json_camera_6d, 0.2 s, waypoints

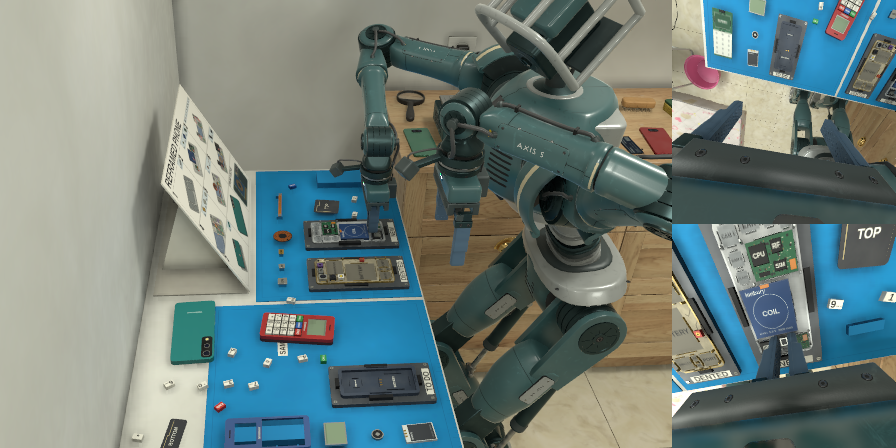R 81 1 1756, -3 82 57, -9 -57 81, 13. L 177 16 1232, -3 82 57, -8 -57 82, 110. Base. Camera 1032, 3 -82 -57
{"right": {"position": [0.081, 0.001, 1.756], "rotation": [-0.996, 0.023, -0.089, -0.086, -0.574, 0.814], "gripper": 0.013}, "left": {"position": [0.177, 0.016, 1.232], "rotation": [-0.996, 0.023, -0.084, -0.082, -0.572, 0.816], "gripper": 0.110}, "base": [0.000, 0.000, 0.000]}

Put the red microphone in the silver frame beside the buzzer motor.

{"right": {"position": [0.081, -0.005, 1.752], "rotation": [-0.996, 0.023, -0.089, -0.086, -0.574, 0.814], "gripper": 0.013}, "left": {"position": [0.176, 0.016, 1.232], "rotation": [-0.996, 0.023, -0.084, -0.082, -0.572, 0.816], "gripper": 0.110}, "base": [0.000, 0.000, 0.000]}
